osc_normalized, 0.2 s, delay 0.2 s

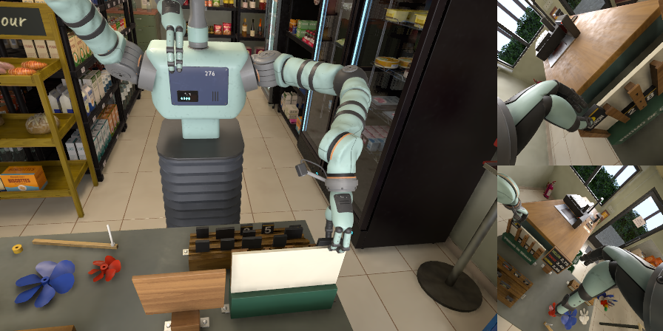R 403 -40 541, 0 0 -100, 100 0 0, 81, tips 13 -10 103, 18 89 104, 3 90 105. L 638 276 224, -6 -2 -100, -100 0 6, 18, tips 12 -22 105, 18 -53 105, 3 -54 105. Base. Camera 1074 8 701, -83 15 -53, 14 99 5

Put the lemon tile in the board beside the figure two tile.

[0.002, 0.001, -0.001, 0.000, 0.000, 0.000, -1.00, 0.000, 0.000, 0.000, 0.000, 0.000, 0.000, 0.000, 0.000, 0.000, 0.002, -0.001, -0.087, 0.000, 0.000, 0.000, 0.51, 0.000, 0.000, 0.000, 0.000, 0.000, 0.000, 0.000, 0.000, 0.000, 0.000, 0.000, 0.000]
